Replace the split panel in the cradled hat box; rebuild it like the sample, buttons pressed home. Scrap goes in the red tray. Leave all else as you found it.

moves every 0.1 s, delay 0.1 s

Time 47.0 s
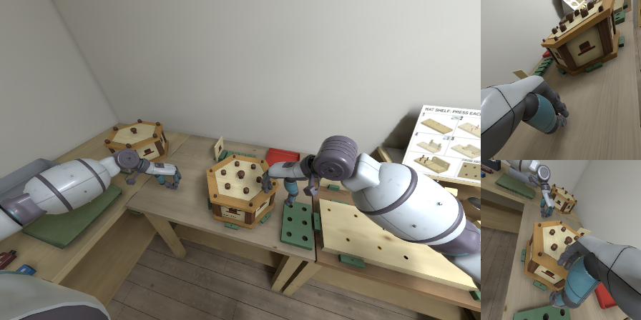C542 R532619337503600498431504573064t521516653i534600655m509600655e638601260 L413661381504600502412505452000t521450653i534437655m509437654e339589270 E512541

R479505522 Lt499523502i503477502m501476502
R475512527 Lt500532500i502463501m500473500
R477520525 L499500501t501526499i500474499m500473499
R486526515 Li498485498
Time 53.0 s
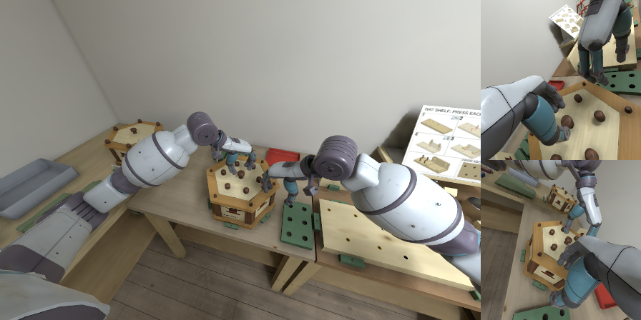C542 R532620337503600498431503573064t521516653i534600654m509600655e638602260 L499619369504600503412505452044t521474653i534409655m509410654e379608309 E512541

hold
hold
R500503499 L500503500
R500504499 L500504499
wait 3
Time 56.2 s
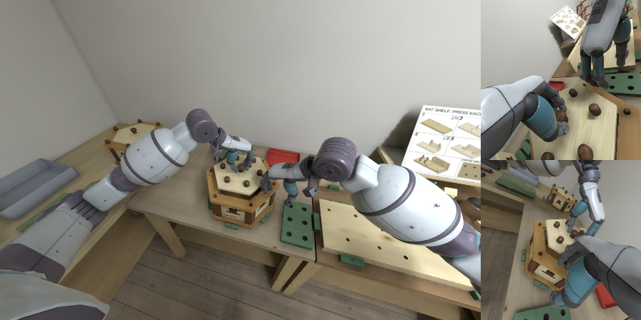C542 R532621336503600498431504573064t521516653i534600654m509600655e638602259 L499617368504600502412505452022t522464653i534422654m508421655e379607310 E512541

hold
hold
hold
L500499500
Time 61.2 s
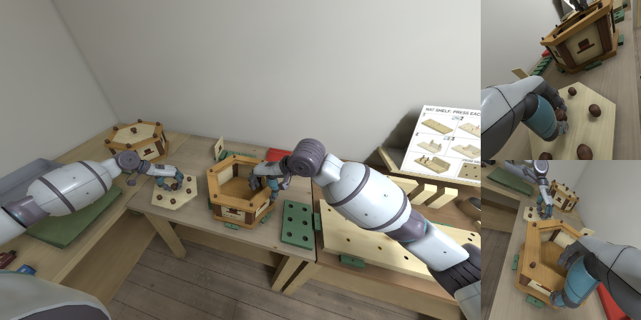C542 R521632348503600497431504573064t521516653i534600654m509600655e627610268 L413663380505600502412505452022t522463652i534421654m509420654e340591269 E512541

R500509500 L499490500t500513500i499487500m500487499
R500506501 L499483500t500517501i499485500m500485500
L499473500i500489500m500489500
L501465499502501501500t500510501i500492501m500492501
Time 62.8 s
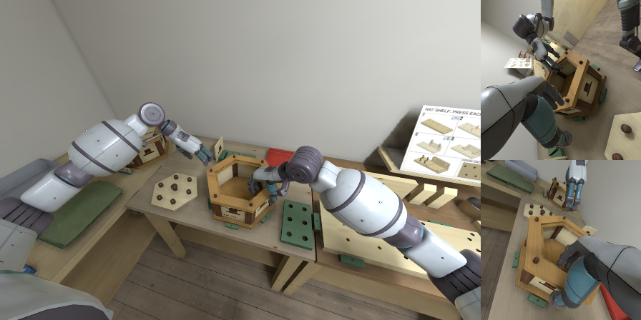C542 R521635348503600498431504573064t521516653i534600654m509600655e627611267 L456620387514594530411498546064t522484653i534400655m510400655e366598305 E512541

L552505510497530504500
L544514509498525503500
L527524506499515502500
L510529502499506501500
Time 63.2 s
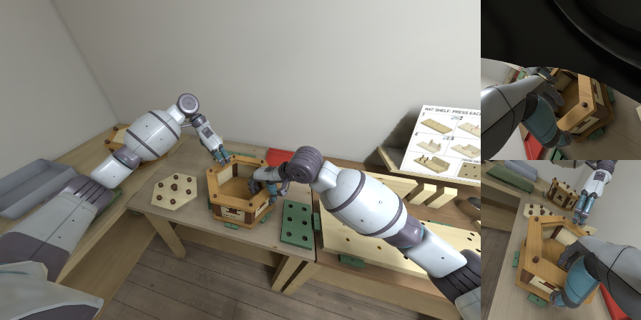C542 R521636348503600497431504573064t521516653i534600654m509600655e627611267 L476624391520596520437497578064t522484653i534400655m509400655e387600321 E512541

L500527499
L499519499
L500510500
L501506500
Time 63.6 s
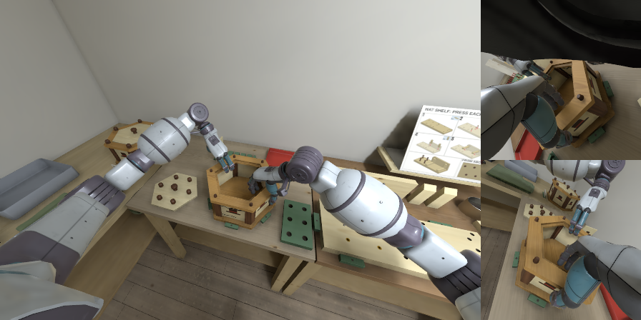C542 R521635348503600498431504573064t521516653i534600654m509600655e627611267 L478634391520596519439497579064t522484653i534400655m510400655e389604320 E512541

hold
hold
hold
hold
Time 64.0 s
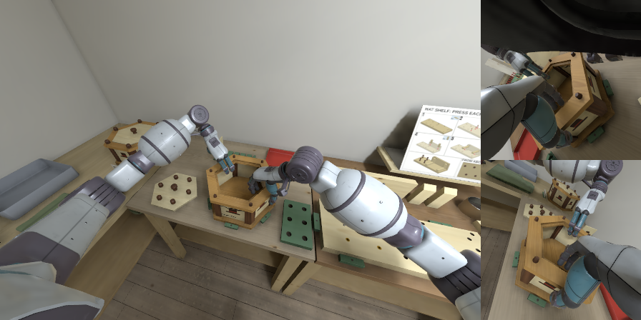C542 R521635348503600498431504573064t521516653i534600654m509600655e627611267 L478635391520596519439497579064t522484653i534400655m510400655e389604319 E512541

hold
hold
R500498500
hold
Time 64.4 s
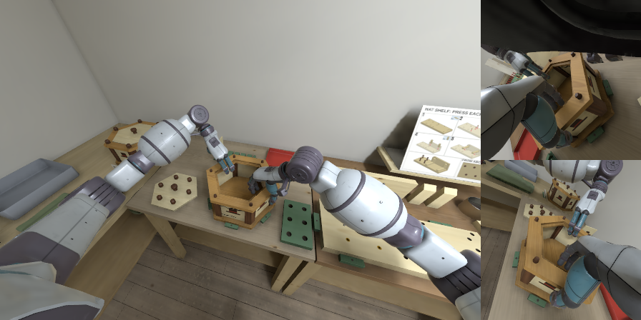C542 R521635348503600498431504573064t521516653i534600654m509600655e627611267 L478635391520596519439497579064t522484653i534400655m510400655e389604319 E512541

hold
hold
R500499500t500502500i500498500m500497500 L499500501t500497500i500502500m500503500
R500497500t500504500i500495500m500495500 Lt500495500i500505500m500505500
Rt500504500m500495500 L499500501501500501500t500495500i500505500m500505500
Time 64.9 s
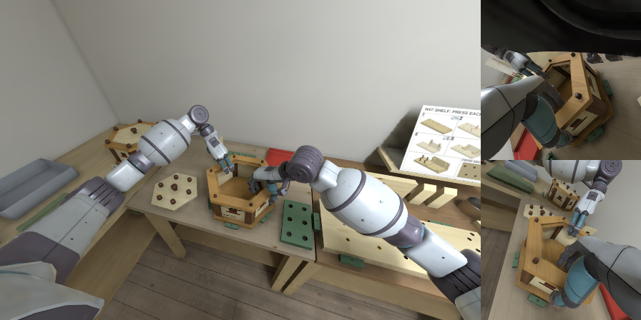C542 R521634348503600498431504573060t522518653i534598654m509598655e627611267 L477635391520596519439497579059t522482653i533402655m509403655e389604319 E512541

R500500500t500504500i500495500m500495500 L499501500t500496500i500505500m500505500
Rt500504500i500495500m500495500 L500501500500500500500t500496500i500505500m500505500
Rt500504500i500495500m500495500 Li500505500m500505500
Rt500504500i500496500m500494500 Lt499496500i500506500m500505500
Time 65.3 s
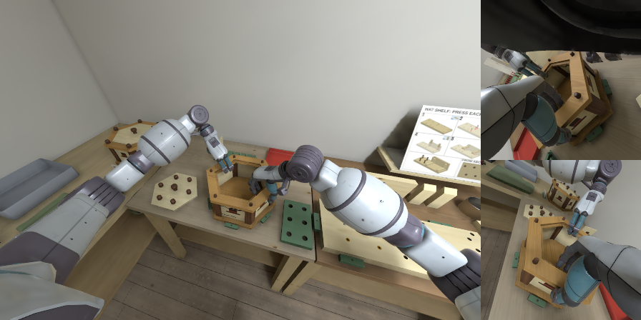C542 R521634348503600498431504573049t522522653i534592654m509591655e627611267 L477635391520596520439496579048t522477653i533408655m509409655e389604319 E512541

Rt500504500i500496500m500495500 Lt499496500i500506500m500505500
Rt500504500i500496500m500499499 Lt500496500i500501500m500505500
Rt500499500i500499500m500500499 Lt500500499i500502500m500501500
Rt500509498i499496499m500494498 Lt501491498i499506498m499504498
R500499500t501519496i499491498m500488497 L499499501t501483497i499511498m499508497
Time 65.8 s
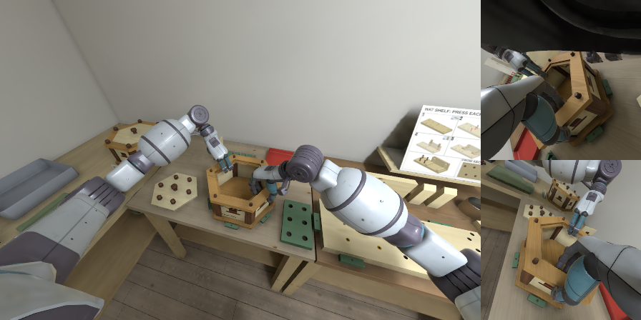C542 R521634348503600498431504573043t522525653i534589654m509589654e627611267 L477635391520596520439496579043t521475653i534410655m509412655e389604319 E512541

R500494500t502528493i498487497m499485495e503495503 L499493500t502477495i499514497m499512496
R500487500t502526494 L500486500e497493503
R501482500t502527493i498487497m499485495 L500482500t502477495i499514497
R500481500 L500480500
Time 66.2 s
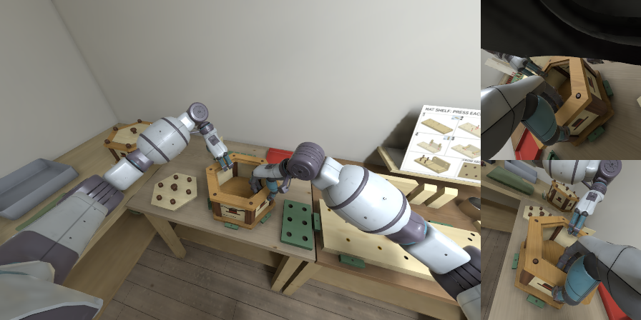C542 R521630348503600498431503573040t521527653i533588654m509588654e628608269 L477630391519596520438496579041t522473653i534411655m509413654e388601320 E512541

R500483499 L499483500
R500487500 L499487500
R500492500 L499492500
R501496500 L500496500
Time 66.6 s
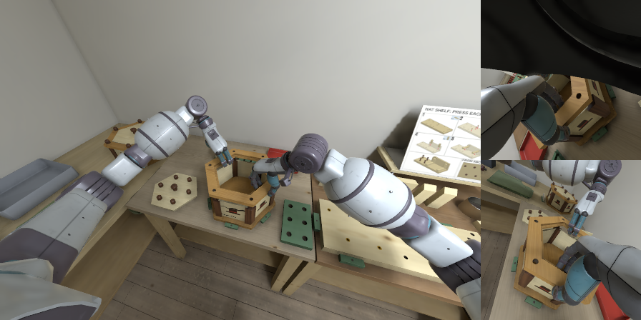C542 R521624348502600498431503573040t521528653i533588654m509588654e628606271 L477625391519596520438496579041t522473653i534411655m509413654e388600321 E512541

R501498500 L500498500
hold
hold
hold
R515498496500496500500 L509498490500496500500
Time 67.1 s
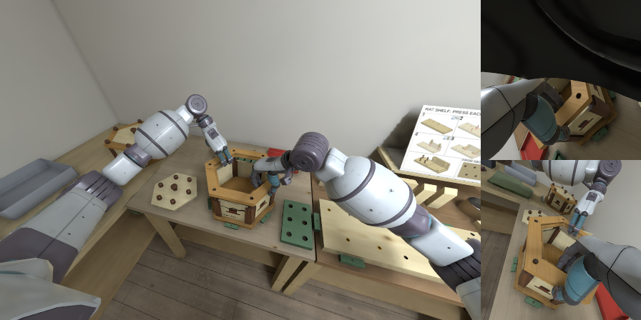C542 R521624348502600498431503573040t521528653i533588654m509588654e628606271 L477625391519596520438496579041t522473653i534411655m509413654e388599322 E512541

R532497493500492500500 L520497480500492500500
R548497491500488500500 L531496471501489499500
R557498491500486500500 L539496466501486499500
R562498495500485500500 L543498466500485499500
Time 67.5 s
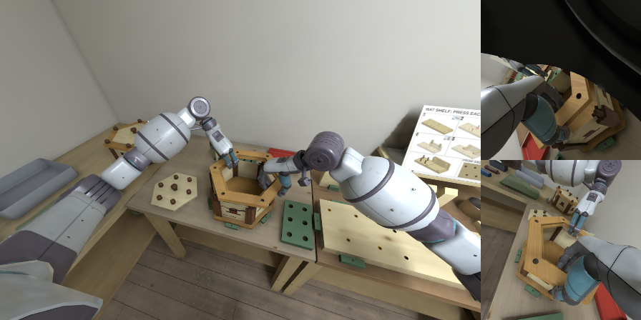C542 R536623345503600498422503563040t521528653i533588654m509588654e640600259 L486624382517596523429496570041t522473653i534411655m509413654e387604318 E512541

R562499499500485500500 L545500469499485499500
R560501504499485500500 L545501473499485499500
R556503506499486500500 L544503476500486499500
R544508505499489500500 L535508482500489499500
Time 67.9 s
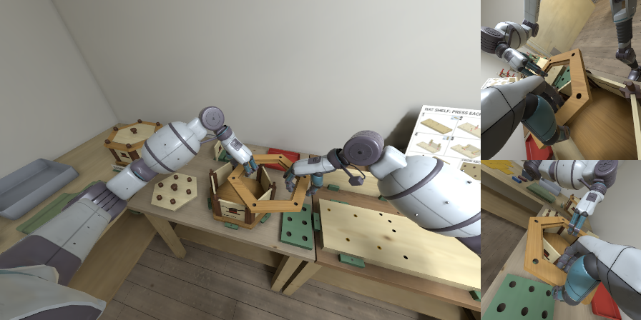C542 R561623345503600499410503544040t521527653i533588654m509588654e649592248 L505624370511596526415495552040t522473653i534411655m509413654e392609318 E512541

R530514503500493499500 L524513487500493499500
R514519502500496499500 L512518493500496499500
R504520501 L503520497
R499517501 L499518500
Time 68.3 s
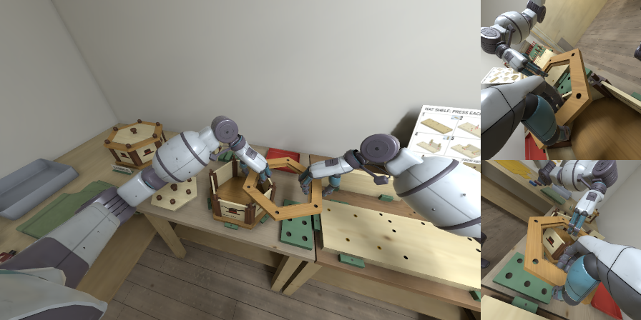C542 R572629346503600500406503535040t521527653i533588654m509588654e650593245 L513630366508596528410495543040t522473653i534411655m509414654e395614316 E512541

R499513500 L499514500
R500508500 L501508500
R500505500 L501504499
R500501500
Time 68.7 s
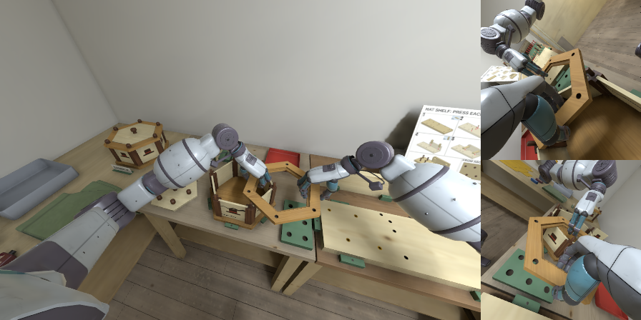C542 R572634346503600499406503535040t521527653i533588654m509588654e649595244 L513635366509596527410496543041t522473653i534411655m509414654e395616314 E512541

hold
L500500500
hold
L500501500t500483497i498510498m500508498
L500500500t500494499i499503499m500503499
Lt500501500i500499500m500499500
hold
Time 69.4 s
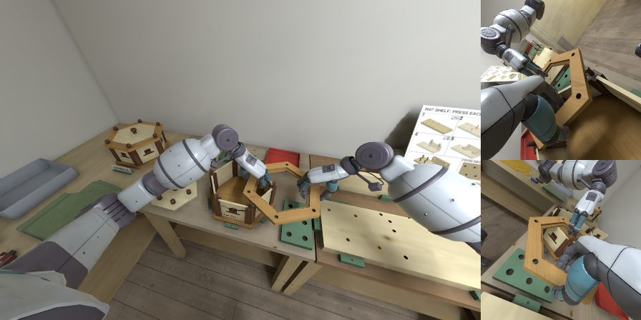C542 R572634346503600499406503535040t521527653i533588654m509588654e649595244 L513635366509596528410496543044t521475653i534410655m509412655e395616314 E512541

L500499500i501499500m500499500
Lt500501500m500499500
Lt500502500i500497500m500497500
Lt500506500i500494500m500493500
L500498500t500507500i499494500m500492500
L500491500t500504500
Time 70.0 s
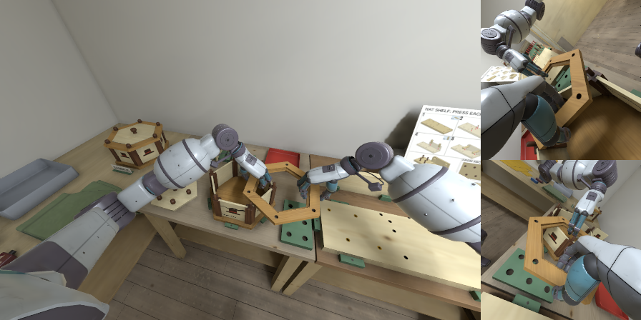C542 R572634346503600499406503535040t521527653i533588654m509588654e649595244 L513635366509596527410496544053t521479653i534405655m509407655e395616314 E512541

L500482500500501500500t500501500
L498471498500503500500
L495467494499508499500
L485475485499523497500
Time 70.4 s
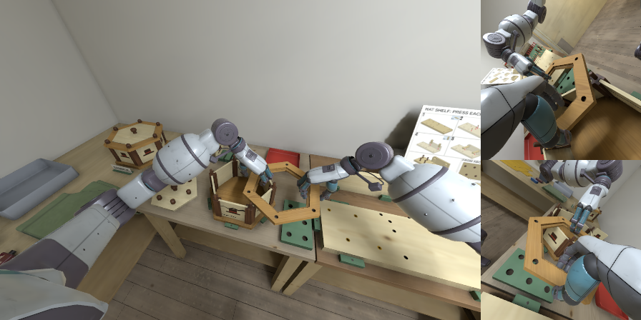C542 R572634346503600499406503535040t521527653i533588654m509588654e649595244 L513626365510596527412496547059t521482653i533403655m509403655e395611317 E512541

L476490476499538494500
L470497472499545493500
L470499472499547493500
L472501472500547494500e495490505
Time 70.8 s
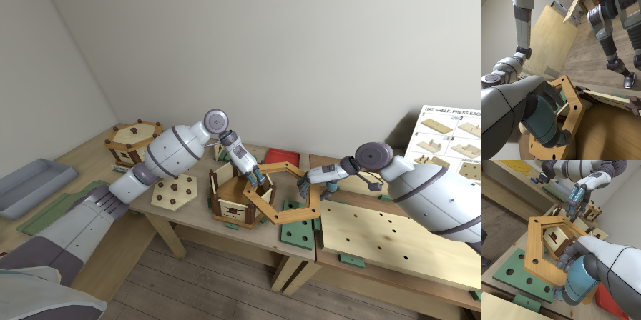C542 R572634346503600499406503535040t521527653i533588654m509588654e649595244 L504620354531594516448503585059t521482653i533403655m509403655e390609317 E512541

L474505472499547494500e489474511
L476513475499543495500e485465513
Ri500487497m499486496 L479521479499537496500e487466512
L485523485499526497500e491476509
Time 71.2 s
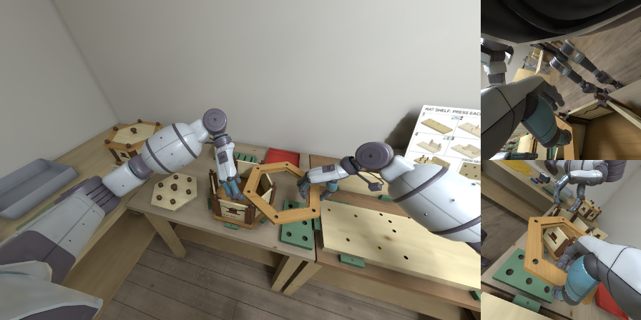C542 R572634346503600500406503535040t521527653i533588654m509588654e649595244 L493624343542590492510504599059t521482653i533403655m509403655e385597321 E512541

L491516491499515499500e494482507
L495509496499508500500e497486505
L497505498e498489504
L499502499500501500500
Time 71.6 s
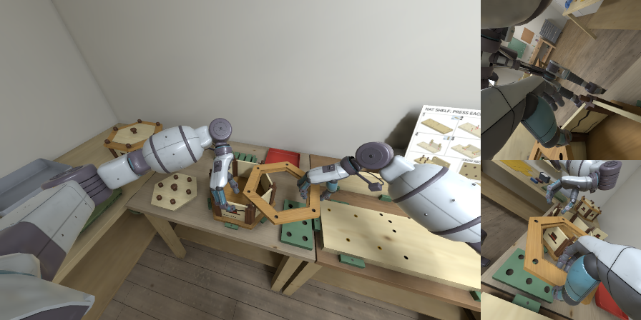C542 R572634346503600500406503535040t522527653i534588654m508588654e649595244 L490630339542589482530505595059t521482653i533403655m509403655e383591323 E512541

hold
hold
L500510500t500497500i500502500m500502500
L500521500t500494500i500505500m500505500
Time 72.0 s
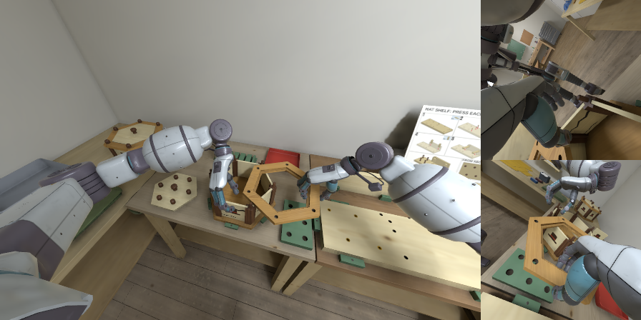C542 R572634346503600499406503535040t522527653i534588654m508588654e649595244 L489630339542589482531504595058t521482653i533403655m509403655e382591323 E512541

L500526500i500505500m500505500
L500522501t500496500i500505500m500505500
L500513500t500496500i500505500m500505500
L499505500i500505500m500505500
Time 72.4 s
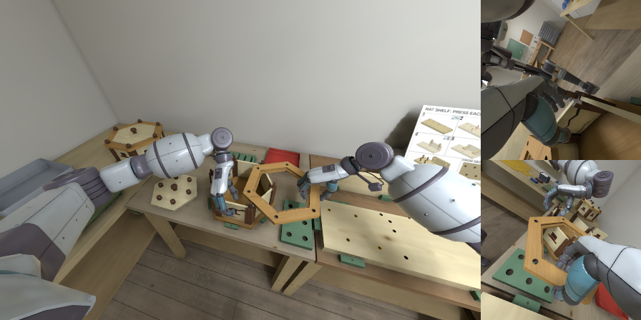C542 R572634346503600499406503535040t522527653i534588654m508588654e649595244 L490640338542589482531505595047t522476653i533409655m509409655e383595321 E512541

Lt500496500i500506500m500505500
Lt500496500i500506500m500505500
Lt500496500i500506500m500505500
Lt500496500i500506500m500505500
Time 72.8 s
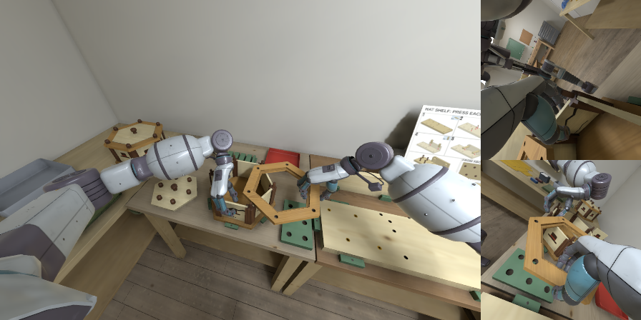C542 R572634346503600499406503535040t522527653i534588654m508588654e649595244 L489641339542589482531505595035t522471653i533416655m509415655e383595321 E512541

Lt500496500i500506500m500505500
Lt500495500i500506500m500505500
Lt500495500i500506500m500505500
Lt500495500i500506500m500505500
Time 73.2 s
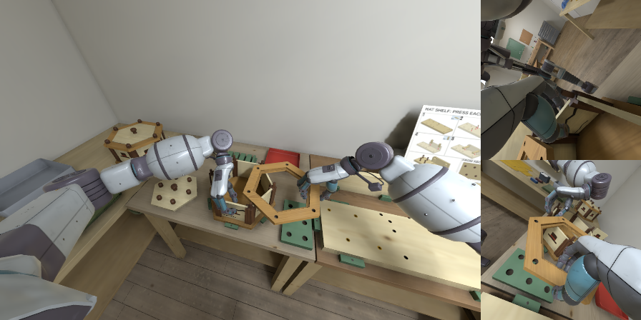C542 R572634346503600499406503535040t522527653i534588654m508588654e649595244 L489641339542589482531505595023t522466653i533424655m509422655e383595321 E512541

Lt499495500i500506500m500505500
Lt499495500i500506500m500505500
Lt500495500i500506500m500506500
Lt500495500i500506500m500506500
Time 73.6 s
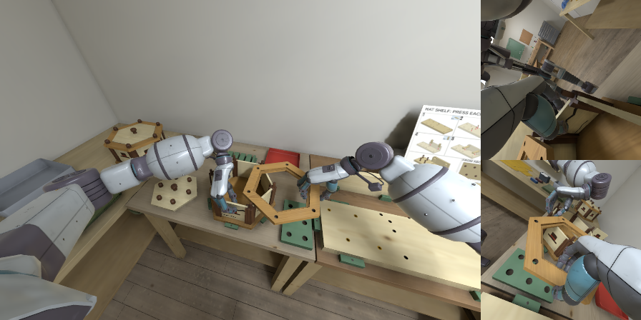C542 R572634346503600499406503535040t522527653i534588654m508588654e649595244 L489641339542589482531505595011t521460653i534431655m509428655e383595321 E512541

Lt500495500i500502499m500506500
Lt500499500i500504499m500501500
Lt501491497i499507497m500503497
Lt502484494i498511496m499506495
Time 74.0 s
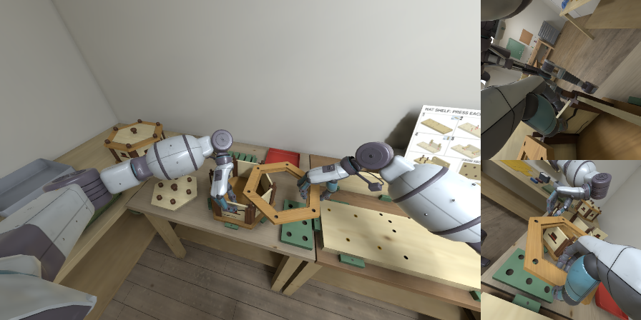C542 R572634346503600499406503535040t522527653i534588654m508588654e649595244 L489641338542589482531505595003t522457653i535433655m509433654e383595321 E512541

R500500500 Lt502479492i497513495m499509495
hold
Lt502480493i496513495
L500498500
L500489500
L500478500e500489505
L501464500e499484508
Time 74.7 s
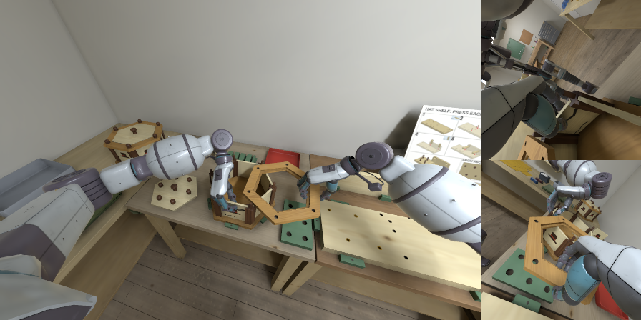C542 R572634346503600499406503535040t522527653i534588654m508588654e649595244 L489638338542589482530505595003t521456653i534434655m509433654e383593322 E512541

L501453500e499479510
L500447500e497467513
L500446500e497464513
L500453500e500474510
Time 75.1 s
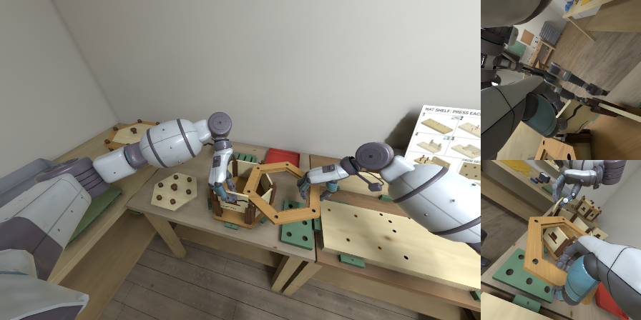C542 R572634346503600500406503535040t522527653i534588654m508588654e649595244 L489618339542589483530504595003t521456653i534434655m509433654e381581326 E512541

L500465500499501500500e502485507
L500477500
L500486500
L500493500
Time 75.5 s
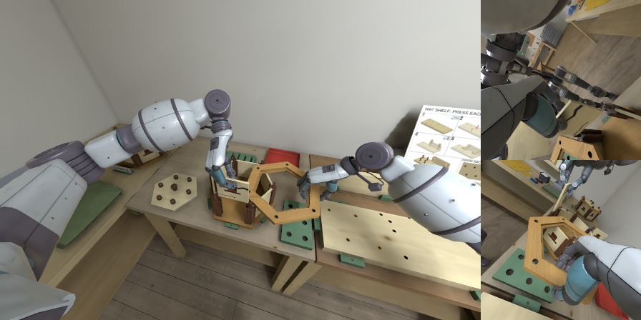C542 R572634346503600499406503535040t522527653i534588654m508588654e649595244 L489604339541589482531505595002t521456653i534434655m509433654e382576329 E512541

L500496500
hold
hold
Ri498486497m500486497
hold
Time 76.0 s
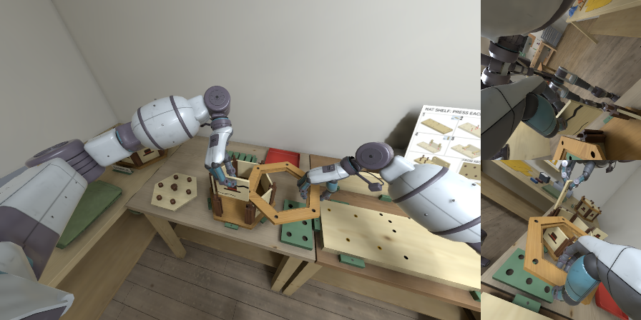C542 R572634346503600500406503535040t522527653i534587654m509587655e649595244 L489603339541589482531505595002t521456653i534434655m509433654e382576329 E512541

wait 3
R500500500499500499500 L508499515502495501500
L516498531504489502500
L525496545506484503500e520491514
L530496552507481504500e524489516
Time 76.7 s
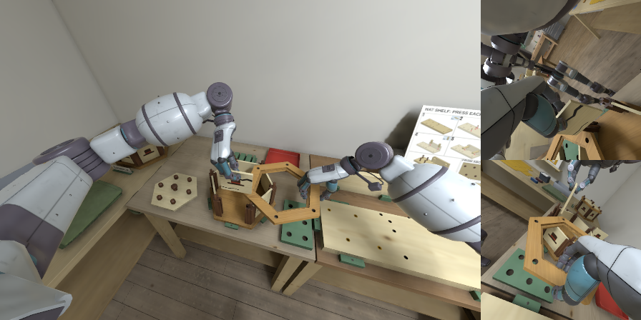C542 R572634346504600499406504535040t522527653i534587654m509587655e649595244 L496603350541591492518501598002t521456653i534434655m509433654e387575332 E512541

L533495556508479504500e528488517
L534498555509479504500e529489517
L536499554510478504500e531489517
L539501553510477504500e534490516
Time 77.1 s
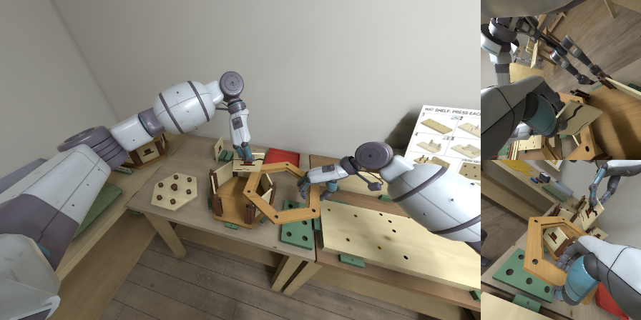C542 R572635346503600499406504535040t522527653i534587654m509587655e649595244 L510602374534593513488490599002t521456653i534434655m509433654e400570340 E512541

L542502552510477504500e537490515
L544505550510477504500e540489514
L545507549510476504500e542490513
L546506550510476504500t503479493i497513495m499507497e545488512
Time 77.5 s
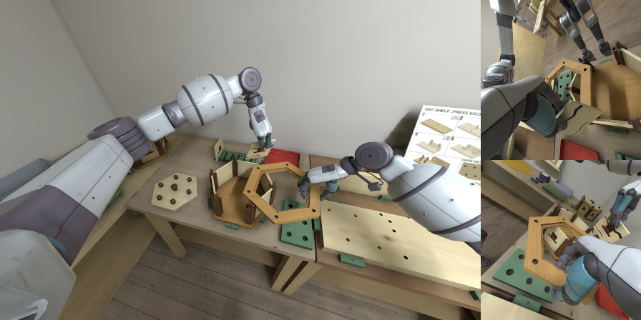C542 R572635346503600499406504535040t522527653i534587654m509587655e649595244 L527604397519592534458477588002t521456653i534434655m509433654e418566346 E512541

L546507550511477504500e549488511
L546509549511477504500e553489508
L544517547511476504500e555493505
L540528544511476504500e555498502
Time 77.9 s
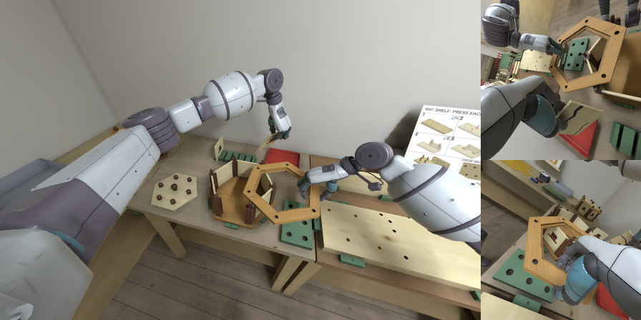C542 R572634346503600499406504535040t522527653i534587654m509587655e649595244 L545608418499587549434463565002t521456653i534435655m509433654e441561349 E512541

L534543538510478504500e552507498
L528550532509480504500e548513495
L521552525509483503500e542516492
L516548519508487502500e535516492
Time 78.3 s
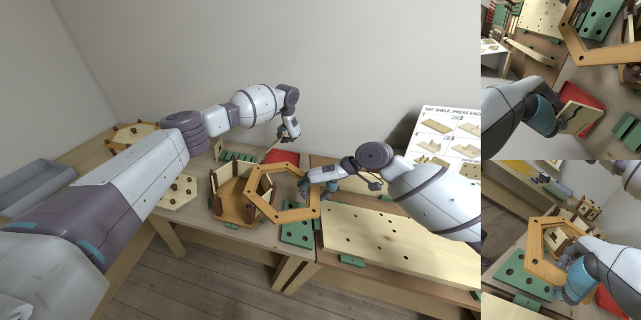C542 R572635345503600499406504535040t522527653i534587654m509587655e649595244 L556628432478581554421452539002t521456653i534435655m509433654e463565347 E512541

L511533513506491501500
L506522506503494501500
L503511503
L501505502502499500500
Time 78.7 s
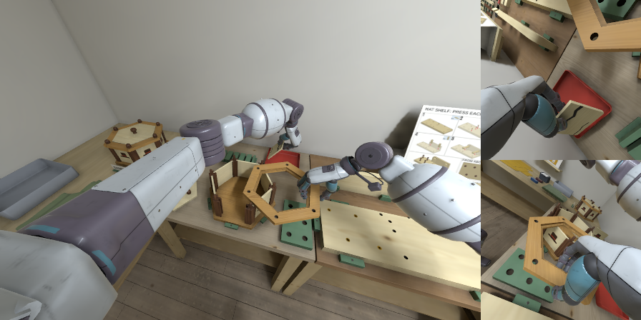C542 R572634346503600499406503535040t522527653i534587654m509587655e649595244 L559638436471578556419449528002t521456653i534435655m509433654e472569344 E512541

hold
hold
hold
L500513500501500499500
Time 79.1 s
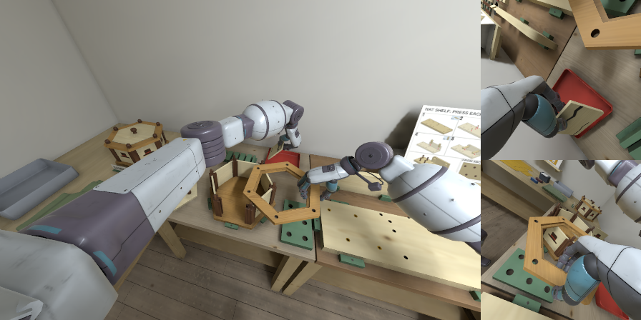C542 R572634346503600499406503535040t522527653i534587654m509587655e649595244 L559639436471577557419449527002t521456653i534435655m509433654e472569344 E512541

L499526500502499498500
L499530501501499498500t505479493
L499519501
L500509500
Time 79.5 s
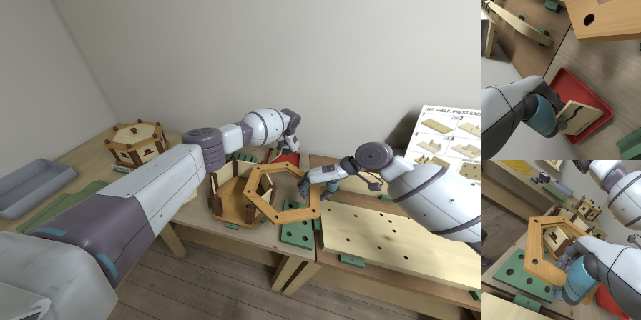C542 R572634346503600499406503535040t522527653i534587654m509587655e649595244 L559648436472577557417450526003t521456653i534435655m509433654e471575343 E512541

hold
hold
hold
L500500501t503484495i497510496m500506498
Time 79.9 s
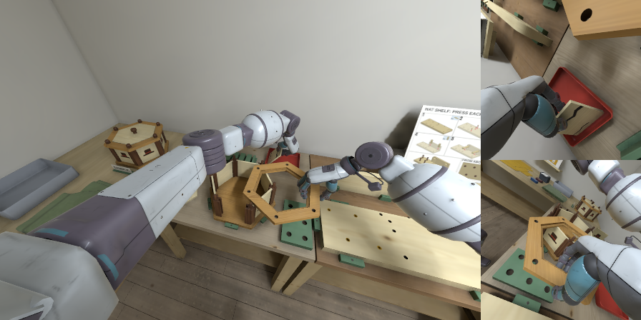C542 R572634346503600499406503535040t522527653i534587654m509587655e649595244 L559649436472577558417450526003t521456653i534435655m509433654e472575343 E512541

Lt501495499i499503499m500502499
L500499500t500501500i500499500m499500500
Lm500499500
L500499500i500499500
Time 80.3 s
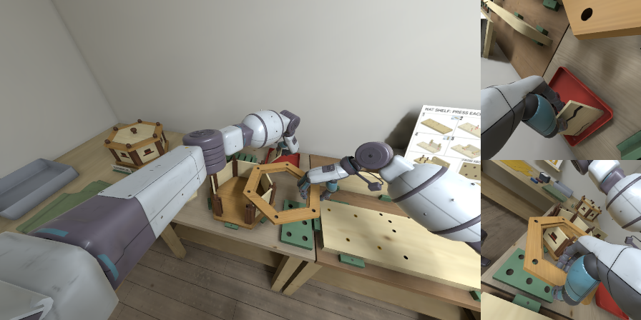C542 R572634346503600499406503535040t522527653i534587654m509587655e649595244 L559649437472577558417450526006t521459653i534433655m508431655e472575343 E512541

L501501500t500500499m500499500
L506510498t500503500i500497500m500497500
L511520496t500507500i500492499m500491499
L514526495t501509500i499486499m500489499
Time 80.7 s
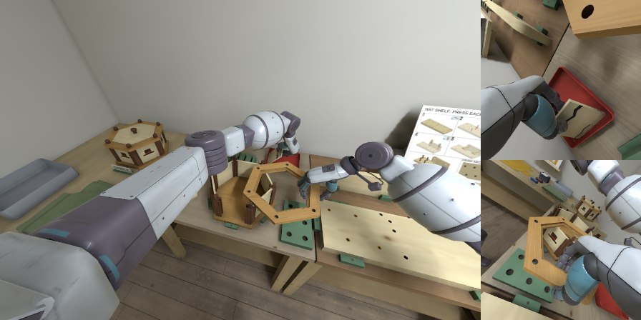C542 R572635346503600499406504535040t522527653i534587654m509587655e649595244 L561654436472577557417451526013t521461653i534430655m509427654e475577341 E512541

L512524496t501505500i499490500m500492500
L515515494t500501500
L518503493t500498500i500499500
L515481495e507488501
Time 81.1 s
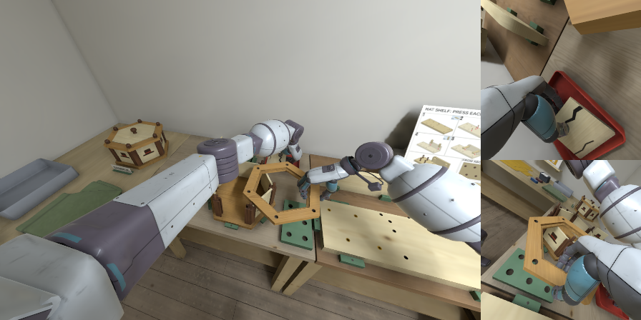C542 R572634346503600499406504535040t522527653i534587654m509587655e649595244 L568660433472577557417450526026t521466653i533419655m509419654e484580338 E512541

L508463497e494480508
L500447500e483475513
L493441501500499499500e476474514
L476445505499499497500e459478517
